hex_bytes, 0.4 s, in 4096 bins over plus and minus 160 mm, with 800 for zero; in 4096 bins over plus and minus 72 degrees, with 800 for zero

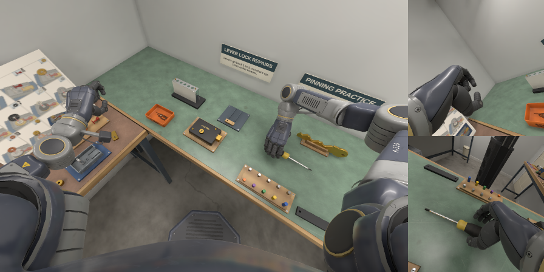R 325 605 305, 22 96 -16, -57 -1 -82, 50, tips 15 14 124, 21 79 126, 4 79 125, -12 80 122, -28 82 109. L -338 386 395, 1 64 77, 0 77 -64, 6, tips 18 -32 107, 18 -62 108, 7 -43 74, -10 -40 66, -21 -39 60. Base. Head 3 58. Camera 637, 0 85 53, 100 0 0

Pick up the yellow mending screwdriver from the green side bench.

7D27FA8968087FA80479E800800800800800800800800800800800800800800800800800800800800800EF8800800800800800800800800800800800800800800800800800800800800
